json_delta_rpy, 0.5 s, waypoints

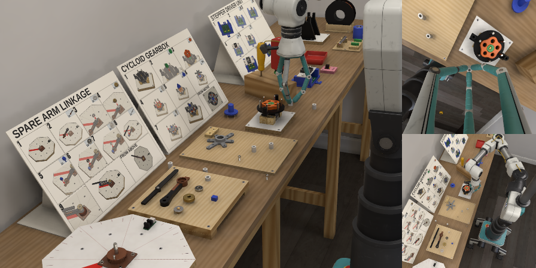R 337 -166 97, 0 0 -100, 4 -100 0, 9, tips 0 -10 199, 10 6 199, -10 6 199. Camera -207 1316 770, 46 -77 -44, -87 -48 -6

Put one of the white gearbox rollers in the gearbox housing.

{"arm": {"position": {"x": 44.6, "y": -5.1, "z": 6.5}, "rotation": {"roll": 0.0, "pitch": 0.1, "yaw": -0.3}, "grip": 0.00, "thumb": {"thumb_x": 0.0, "thumb_y": 6.2, "thumb_z": -2.0}, "index": {"index_x": -9.8, "index_y": -5.1, "index_z": -3.9}, "middle": {"middle_x": 10.2, "middle_y": -5.5, "middle_z": -4.1}}}
